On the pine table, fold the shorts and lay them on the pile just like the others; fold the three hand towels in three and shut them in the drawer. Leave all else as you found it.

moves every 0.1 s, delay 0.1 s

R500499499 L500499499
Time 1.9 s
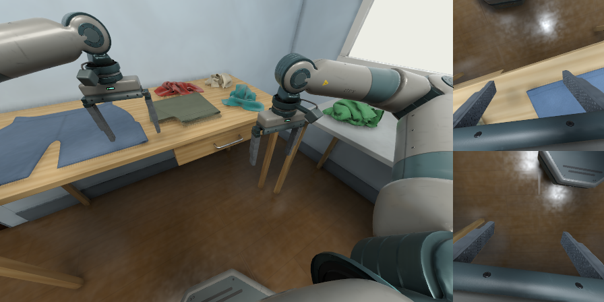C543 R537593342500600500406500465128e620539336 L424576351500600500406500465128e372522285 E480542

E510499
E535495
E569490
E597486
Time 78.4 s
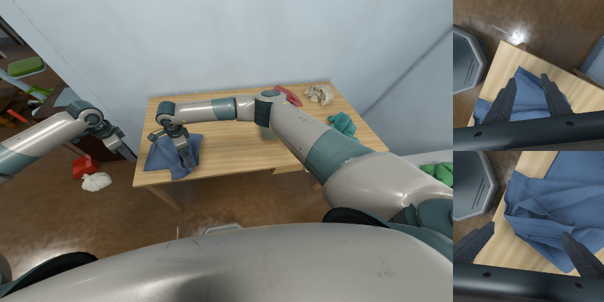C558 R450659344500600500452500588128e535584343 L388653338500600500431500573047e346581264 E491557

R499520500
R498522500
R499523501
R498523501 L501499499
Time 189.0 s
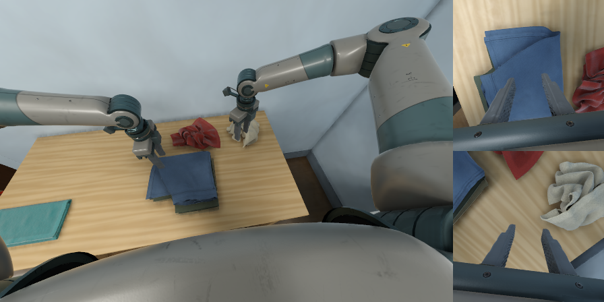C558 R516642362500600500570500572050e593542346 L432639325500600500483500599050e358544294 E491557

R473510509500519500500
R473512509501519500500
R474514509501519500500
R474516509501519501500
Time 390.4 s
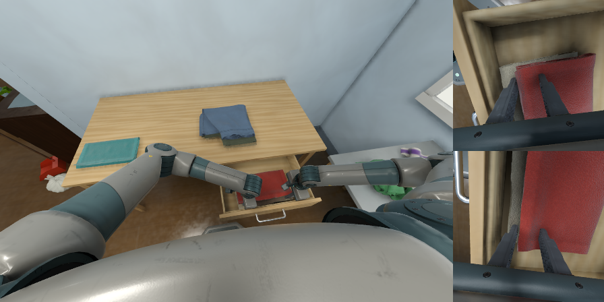C558 R579703312499600507484493598040e647588289 L522703302499600507484493598039e442614312 E491557

hold
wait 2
R500494498499500499500 L499494499499500500500
R500488498497500499500 L499488498497500500500
R500481498496500499500 L499481499496500499500
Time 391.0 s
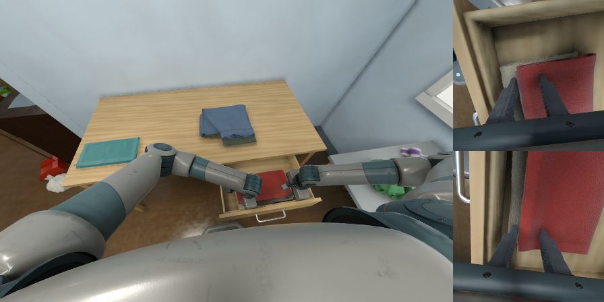C558 R579702311499600506484494598040e647588289 L522702302499600506484493598039e442614312 E491557

R499475499496500499503 L500475499496500499503
R499467501496500499500 L499468501496500499500
R499460503 L499460503e497478515
R498455507498500500500 L498455507498500500500
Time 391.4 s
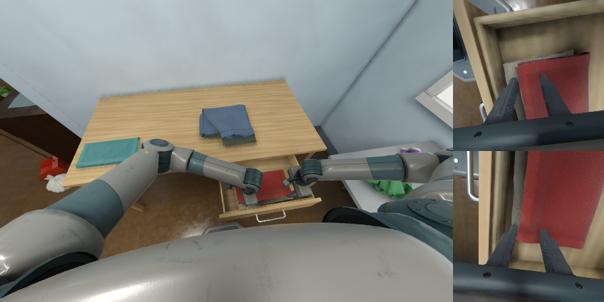C558 R579694312500600502484498599043e648584290 L522694302500600502484498599042e440611314 E491557

R497453510498500500503 L498452509498500500503
R495455512499500500500 L495455512499500500500
R492459514 L491459514
R485464516501500500500 L485464516501500500500
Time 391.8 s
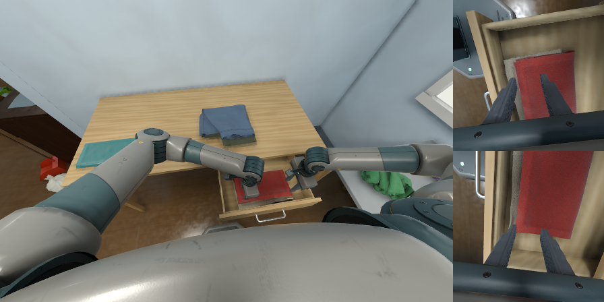C558 R578680315500600501484499599046e650578290 L521680306500600501484500599045e438603319 E491557

R478467518501500500504e491497519 L478467518502500500504
R471470520502500500500e486500526 L471470520
R465472522 L466473522
R459476523502500500500 L460477524501500501500
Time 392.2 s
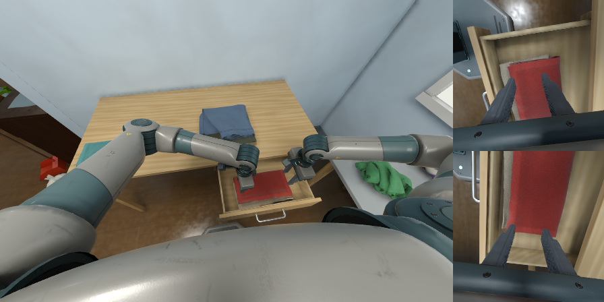C558 R571670321500600502484498599050e649576294 L515670311500600502484498599049e432596323 E491557

R458480524 L458481524502500501500
R468486518 L467486518
R481492510501500500503 L480492510501500500503
R492496503
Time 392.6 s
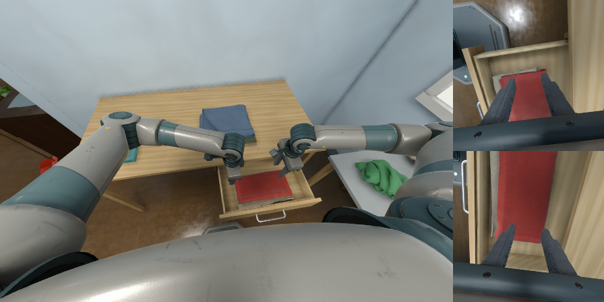C558 R560665327500600503484497599050e642579305 L504665318500600504484496599049e421589323 E491557

hold
hold
hold
hold
